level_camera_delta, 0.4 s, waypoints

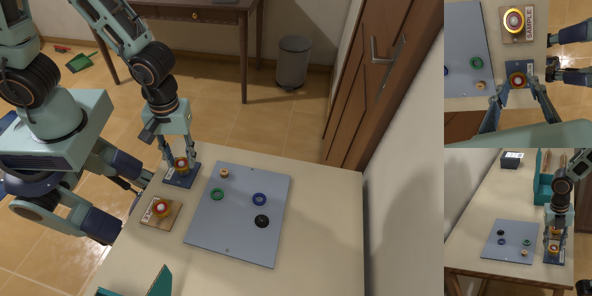R -146 545 453, 1 100 0, -99 1 11, 44. Camera 600, -5 74 67, 100 7 0

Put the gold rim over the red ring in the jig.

R500502500500500500515
